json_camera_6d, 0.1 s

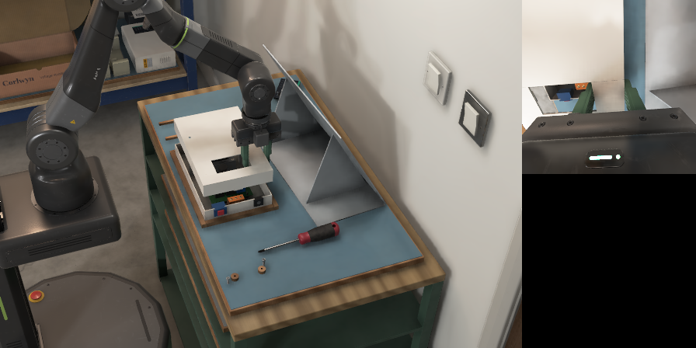R -12 -34 1906, -1 75 66, 94 -22 26, 43. Base. Camera 1370, 1 -75 -66
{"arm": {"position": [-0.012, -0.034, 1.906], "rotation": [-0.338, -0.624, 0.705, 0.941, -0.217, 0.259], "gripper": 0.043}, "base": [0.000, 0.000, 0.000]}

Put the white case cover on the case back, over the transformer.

{"arm": {"position": [-0.012, -0.018, 1.920], "rotation": [-0.343, -0.630, 0.697, 0.939, -0.216, 0.267], "gripper": 0.033}, "base": [0.000, 0.000, 0.000]}
